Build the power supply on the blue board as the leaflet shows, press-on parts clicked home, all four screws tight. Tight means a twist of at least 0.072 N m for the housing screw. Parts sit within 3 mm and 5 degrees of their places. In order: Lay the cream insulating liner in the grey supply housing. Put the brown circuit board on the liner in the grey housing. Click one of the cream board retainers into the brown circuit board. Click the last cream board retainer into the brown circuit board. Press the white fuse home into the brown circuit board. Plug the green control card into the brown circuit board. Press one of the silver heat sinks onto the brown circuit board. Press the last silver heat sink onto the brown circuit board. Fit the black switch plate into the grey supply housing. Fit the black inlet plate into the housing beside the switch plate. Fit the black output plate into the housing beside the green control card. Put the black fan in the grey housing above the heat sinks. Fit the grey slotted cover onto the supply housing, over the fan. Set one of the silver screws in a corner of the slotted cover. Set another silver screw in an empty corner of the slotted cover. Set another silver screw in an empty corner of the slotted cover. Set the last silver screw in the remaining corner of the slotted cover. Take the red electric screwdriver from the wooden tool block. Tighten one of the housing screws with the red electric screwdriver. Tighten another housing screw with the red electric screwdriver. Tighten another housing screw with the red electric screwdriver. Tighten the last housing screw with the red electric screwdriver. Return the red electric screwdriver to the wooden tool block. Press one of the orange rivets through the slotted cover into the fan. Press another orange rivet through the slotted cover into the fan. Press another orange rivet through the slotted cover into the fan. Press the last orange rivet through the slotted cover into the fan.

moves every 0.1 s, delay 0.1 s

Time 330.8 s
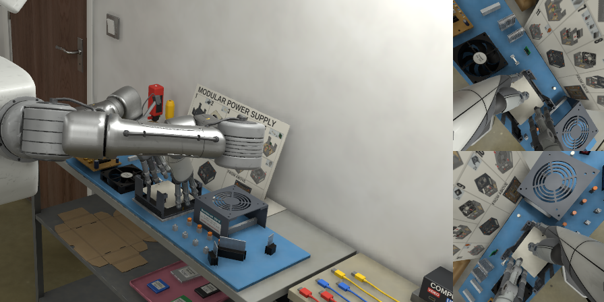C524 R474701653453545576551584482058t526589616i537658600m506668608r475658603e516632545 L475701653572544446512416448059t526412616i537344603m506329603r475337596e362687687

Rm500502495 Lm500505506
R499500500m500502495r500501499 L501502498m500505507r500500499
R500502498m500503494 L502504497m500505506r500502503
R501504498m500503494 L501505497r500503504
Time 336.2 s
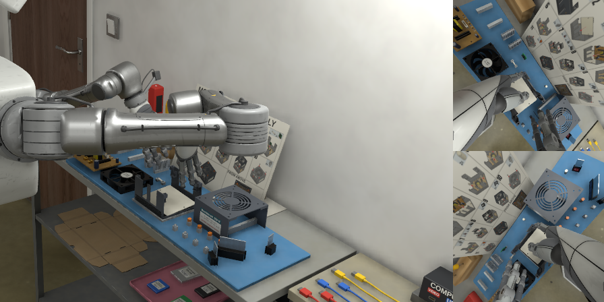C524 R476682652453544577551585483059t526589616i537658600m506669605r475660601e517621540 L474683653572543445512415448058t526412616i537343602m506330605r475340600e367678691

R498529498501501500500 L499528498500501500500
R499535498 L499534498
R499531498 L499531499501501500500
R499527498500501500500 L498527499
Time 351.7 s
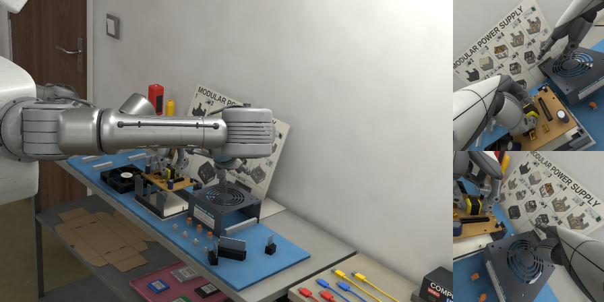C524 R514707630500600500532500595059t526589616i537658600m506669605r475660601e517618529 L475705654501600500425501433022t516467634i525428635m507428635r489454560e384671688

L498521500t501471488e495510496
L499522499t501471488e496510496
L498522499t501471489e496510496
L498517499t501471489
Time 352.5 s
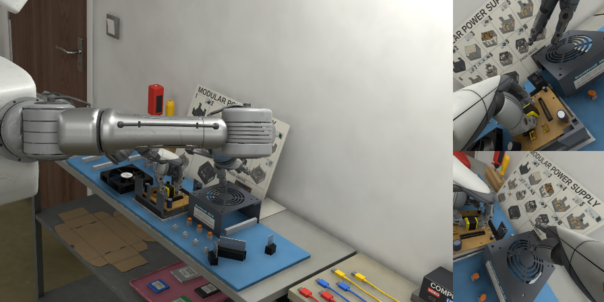C524 R514707630500600500532500595059t526589616i537658600m506669605r475660601e517618529 L475719653502600500425501433022t516467634i525428635m507428635r489454560e381677686

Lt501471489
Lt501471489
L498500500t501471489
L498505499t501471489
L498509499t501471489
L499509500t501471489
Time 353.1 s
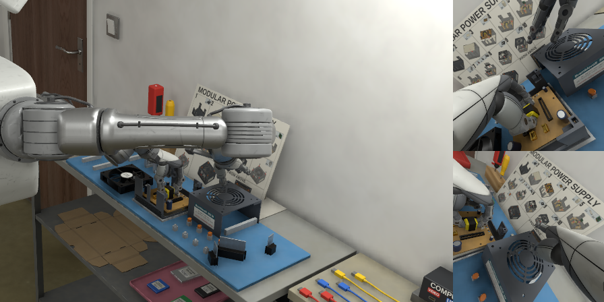C524 R514707630500600500532500595059t526589616i537658600m506669605r475660601e517618529 L475721653502600500425501433022t516467634i525429635m507428635r489454560e380678686

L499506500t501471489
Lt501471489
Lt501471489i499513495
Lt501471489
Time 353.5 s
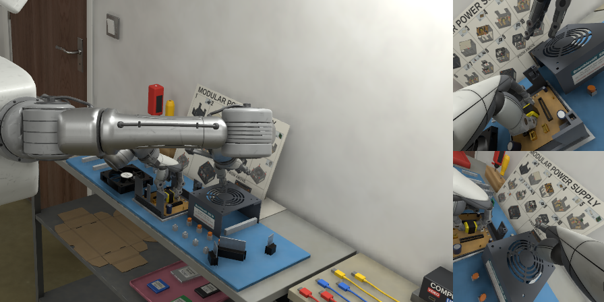C524 R514707630500600500532500595059t526589616i537658600m506669605r475660601e517618529 L475724653502600500425501433022t516467634i525429635m507428635r489454560e380680685

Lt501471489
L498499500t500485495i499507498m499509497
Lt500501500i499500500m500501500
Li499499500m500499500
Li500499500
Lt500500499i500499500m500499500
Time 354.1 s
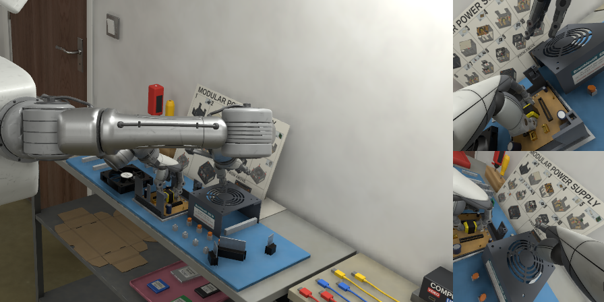C524 R514707630500600500532500595059t526589616i537658600m506669605r475660601e517618529 L475724653502600500425501433026t515469634i525427634m507427636r489454560e380680685

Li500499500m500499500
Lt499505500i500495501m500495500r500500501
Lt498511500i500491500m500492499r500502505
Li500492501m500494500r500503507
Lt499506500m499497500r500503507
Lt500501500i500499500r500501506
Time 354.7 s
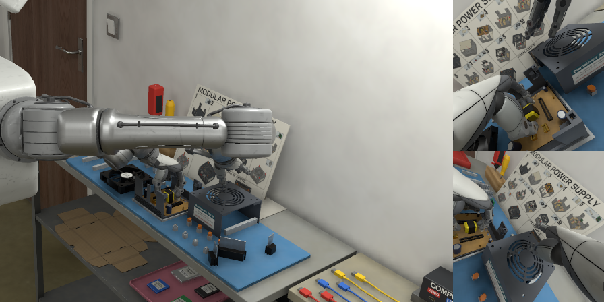C524 R514707630500600500532500595059t526589616i537658600m506669605r475660601e517618529 L475724653502600500425501433043t514478634i525419635m508420635r489456564e380680685

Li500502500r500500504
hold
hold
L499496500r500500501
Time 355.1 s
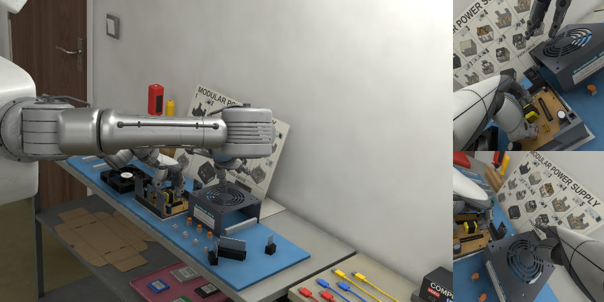C524 R514707630500600500532500595059t526589616i537658600m506669605r475660601e517618529 L475724653502600500425501433044t514479634i525419635m507419635r489457571e380680685

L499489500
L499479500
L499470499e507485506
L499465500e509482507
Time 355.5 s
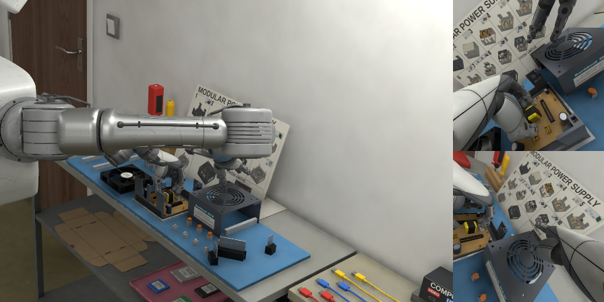C524 R514707630500600500532500595059t526589616i537658600m506669605r475660601e517618529 L475719653502600500425501433044t514479634i525419635m507419636r489457571e380678686

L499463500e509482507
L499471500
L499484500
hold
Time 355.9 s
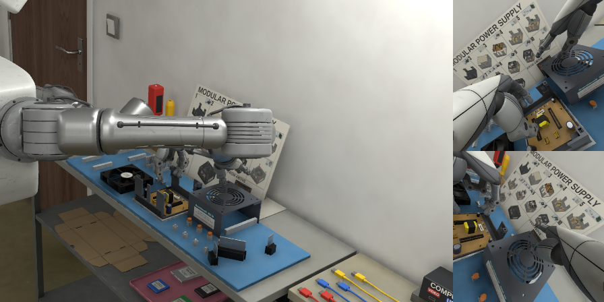C524 R514707630500600500532500595059t526589616i537658600m506669605r475660601e517618529 L475706653502600500425501433044t514479634i525419636m507419636r489457571e383672688

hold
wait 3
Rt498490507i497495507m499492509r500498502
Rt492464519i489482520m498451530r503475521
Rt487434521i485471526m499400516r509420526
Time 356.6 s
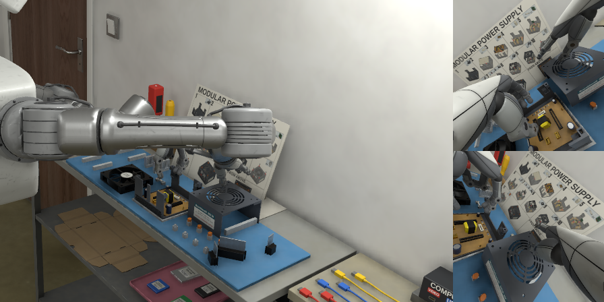C524 R514707630500600500532500595059t526587617i536657602m506668607r475659602e517618529 L475705654502600500425501433044t514479634i525419636m507419636r489457571e384671688

Rt486418511i485462525m501394473r513392488
Ri490472515m502430450r511415450
Rt495463495i495483507r505463447
Rt498484496
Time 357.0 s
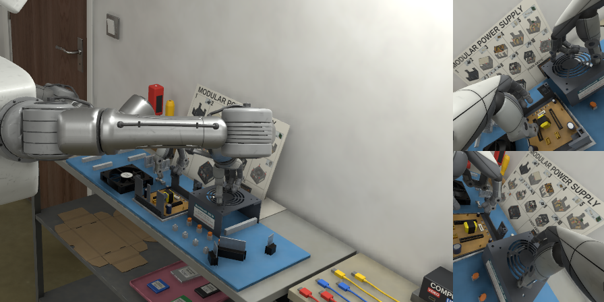C524 R514707630500600500532500595063t511506637i518618632m506551598r488549599e517618529 L475705654502600500425501433044t514479634i525419635m507419636r489457571e384671688

Rm500499493r500500492
Rm500500495
Rm500500496
hold
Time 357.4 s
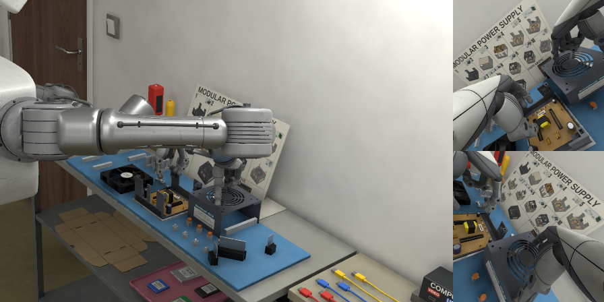C524 R514707630500600500532500595073t509490633i517612634m506547582r489543572e517618529 L475705654502600500425501433044t514479634i525419635m507419636r489457571e384671688

hold
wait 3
R509492493500504500500t501507501i500491501 L490493512500505500500
R521486486500509500500t502510501i500488501 L481489526500509500500
R531487481500514500500t502512501i500487501 L472492538500513500500
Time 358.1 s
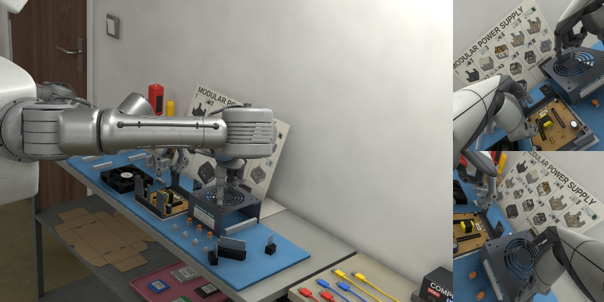C524 R517705628500600500536500593067t509494633i517607635m506547580r489543572e517618528 L473703657501600500422501437044t514479634i525419636m507419636r489457571e382670690

R536494478500516500500t502511500i500489499 L469499543500515500500e445482525
R539499476500517499500t502511497i500489495 L468503546500516500500
R540500475500517499500t502511493i499489492 L468504547500516500500
R539501476500516500500t503510491i500490490 L468504546500516500500
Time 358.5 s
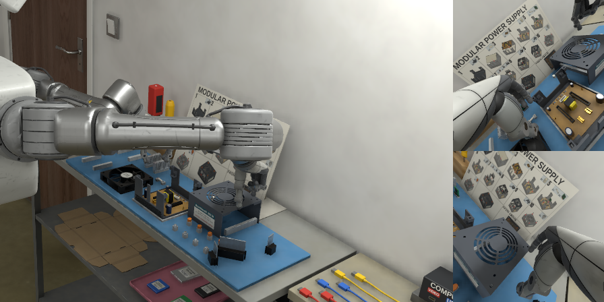C524 R532703619500600500556500583043t512509632i517590632m506547580r489543572e517615519 L462703675501600500411501455044t514479634i525419636m507419636r489457571e361663701

R536504478500515500500t502510491i500491493 L467504546500516500500
R528510481500513499500t502510494i501491496e500503498 L467504546500517500500
R521516486500510499500t502508497i501490499 L468504547500516500500
R513521492500506499500t501506499i501489500 L468503547499516500500
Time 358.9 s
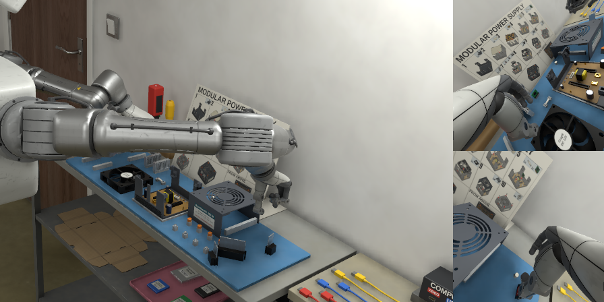C524 R546706609500600500572500569024t515522622i517578623m506547580r489543572e516616514 L449705695500600500402501478044t514479634i525419636m507419636r489457571e339654706

R506527495i501495500 L470503544499515500500
R502532498t501503500i501496500 L481501528500509500500e488479502
R500531499t501505500i500498500
R500520499t501504500 L499499500
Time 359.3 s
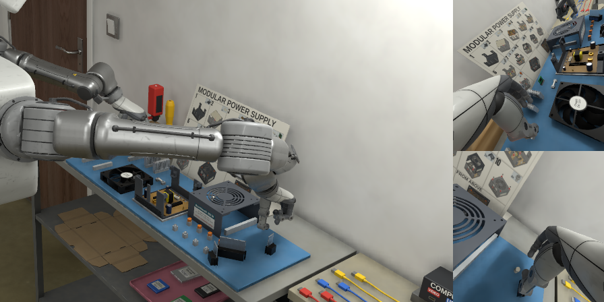C524 R549718608500600500574500567016t516527622i518570624m506547580r489543572e517622516 L440707710501600500400501495044t514479634i525419636m507419636r489457571e327642707

R499507499500501500500t501504500
Rt500501500i500498499
R498498499t500504499i501494498m500500498r500500498
Rt500502500i500499500m500501500r500500499
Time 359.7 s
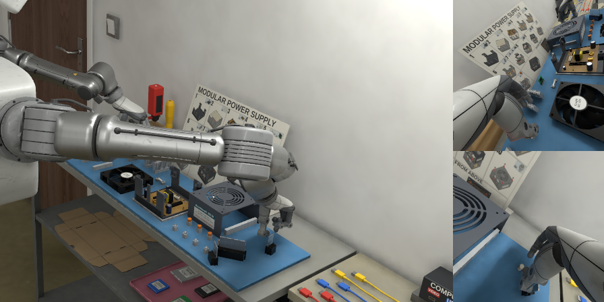C524 R549722608500600500575500566011t516531622i518569623m506547580r489543572e517625518 L440707710500600500400500494044t514479634i525419635m507419636r489457571e327642708

Rt500502500i500498500
Rt500500501i500502501m500500501r500500501
Rm500500501
Ri500501500
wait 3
L499500499
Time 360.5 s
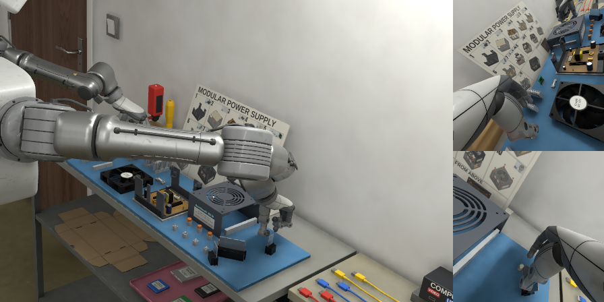C524 R549722608500600500575500566009t517533622i518569623m507547580r489544571e517625518 L440707710500600500400500494044t514479634i525419636m507419636r489457571e327642708

L500500498
hold
hold
hold
R500506499
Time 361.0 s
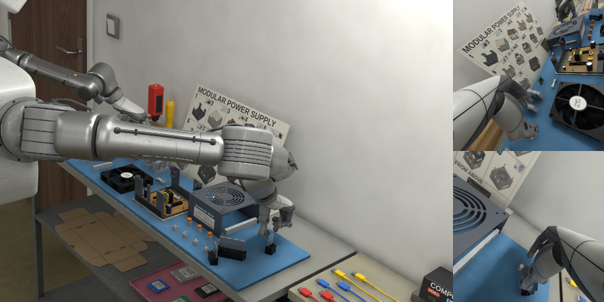C524 R549722608500600500575500566009t517533622i518569623m507547580r489544571e517625518 L440707709500600500400500494044t514479634i525419636m507419636r489457571e327642708

R501513499
R501515500
R500512500
R499510499
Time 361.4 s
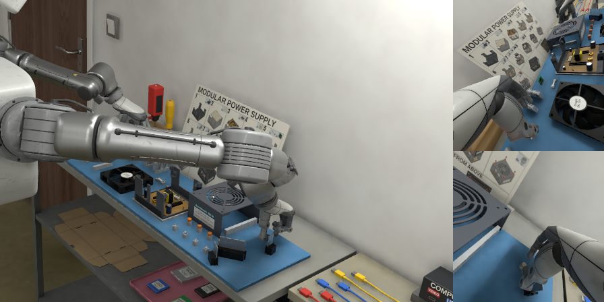C524 R549726608500600500575500566009t517533622i518569623m507547580r489544571e517627519 L440707709500600500400500494044t514479634i525419635m507419636r489457571e327642708

R498509499
hold
R499501499
hold
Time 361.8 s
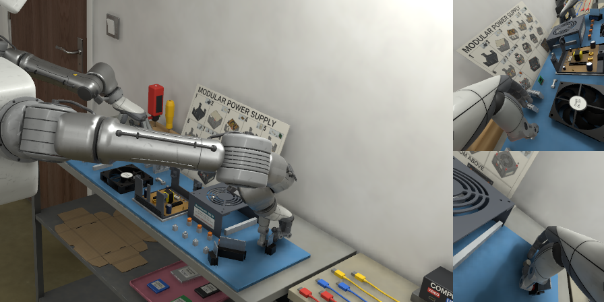C524 R549730608500600500575500566009t517533622i518569623m507547580r489544571e517630520 L440707709500600500400500494044t514479634i525419636m507419636r489457571e327642708

hold
Rt501503500i500497500
Rt501505500i500496500
Rt501505500i500495500
Rt501505500i500495500
Rt501505500i501495500
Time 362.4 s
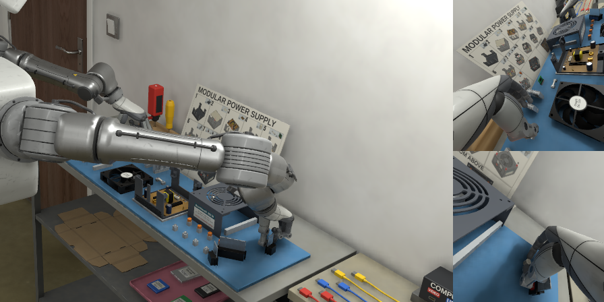C524 R549730608500600500575500566003t517537622i519565624m507547580r489544571e517630520 L440707709500600500400500494044t514479634i525419636m507419636r489457571e327642708

Rt500501500i500499500
Rt500505498i501495497m500500499r500500499
Rt501511495i502489494m500500496r500500497
Rt502515494i503485492
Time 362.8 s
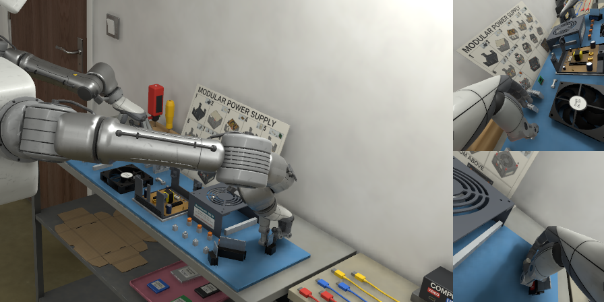C524 R549730608500600500575500566001t518539623i519564624m507547580r489544571e517630520 L440707709500600500400500494044t514479634i525419636m507419636r489457571e327642708

Rt501515494m500500497r500500497
Rt501515494m500500497r500500497
Rt501514495m500500497r500500497
R499497499t501509497i501491496m500500497r500500497
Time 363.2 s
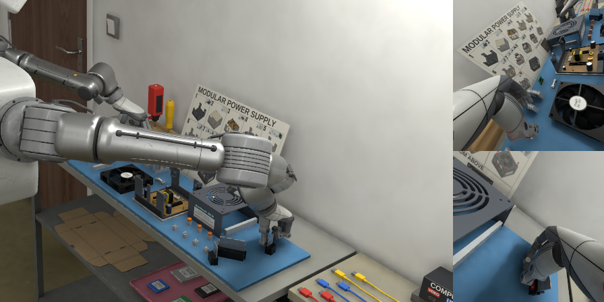C524 R549730608500600500575500566000t518540622i520562623m507547576r489544567e517630520 L440707709500600500400500494044t514479634i525419636m507419636r489457571e327642708

R499494499t500505498i499495498m500500497r500501497
R499488500i500495498m500500497r500501497
R499482500m500500497r500501497
R499475499m500500497
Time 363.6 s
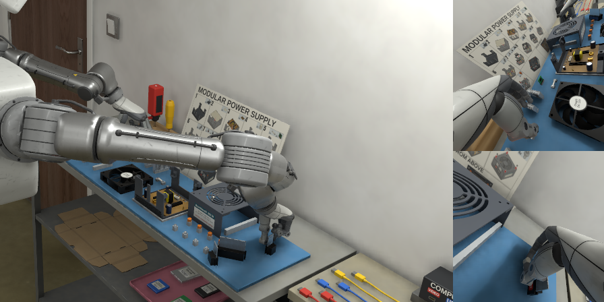C524 R549728608500600500575500566000t518540622i519562623m507547572r489544563e517629519 L440707709500600500400500494044t514479634i525419635m507419636r489457571e327642708

R499468499
R497465501500501500500m500501498r500501499
R494466503500502500500t501507498i501494497
R486473508500504500500t501508497i501492496m500501499r500502499
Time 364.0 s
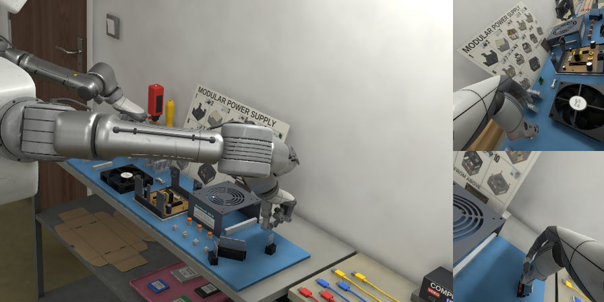C524 R549716608500600500575500566000t518540621i519562623m507547568r489545561e517622516 L440707709500600500400500494044t514479634i525419636m507419636r489457571e327642708

R477479514500507500500t501507498i501494497
R467487521500510500500t501507498e501495527
R458493526500513500500t501508498i501492497e500497538
R453497530499515500500t501510497i501491496e499502547
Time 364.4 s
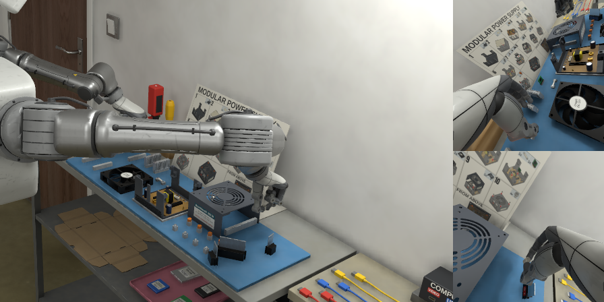C524 R541707614500600501581500558000t518540622i519562623m507548568r489547560e517617520 L440707709500600500400500494044t514479634i525419635m507419636r489457571e327642708

R452499530499515500500t501511496i502489495e497508551
R452499530499515500500t501512495i502488494e494508554
R452500530500515500500t502513495i503486493e491513555
R452499530500515500500t502513495e487513558 L499499499
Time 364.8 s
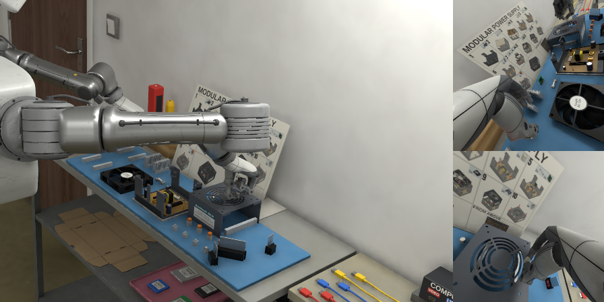C524 R522706627500600501592500539000t518541621i519562623m507548568r489547560e517619539 L440707710500600500400500494044t514479634i525419636m507419636r489457571e327642708

R451500530499515500500t502514495
R451500529499515500500t501514495
R452500530500515499500
R453500529500515500500
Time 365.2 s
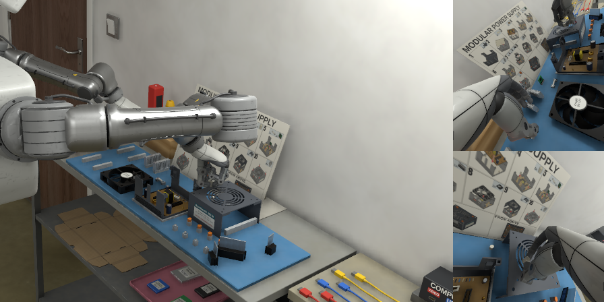C524 R503706640500600500598500518000t518542621i521561623m507548568r489547560e511623561 L440707710500600500400500494044t514479634i525419635m507419636r489457571e327642708

R453500529500515500500
R453499529500515500500
R453499529500515500500
R457501526500513500500
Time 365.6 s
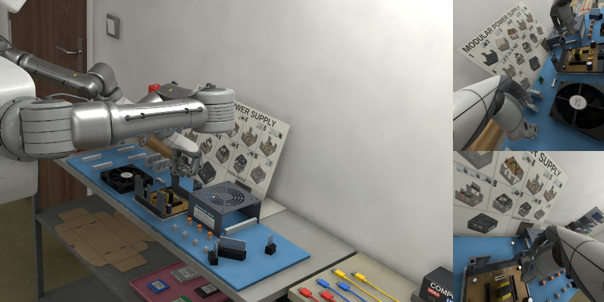C524 R484707654500600500600500496000t518542621i521561623m507548568r489547560e499628584 L440707710500600500400500494044t514479634i525419635m507419636r489457571e327642708

R462505522500512500500e461507537
R472513517500509500500e466507529
R483524510500505500500
R492533503501502500500
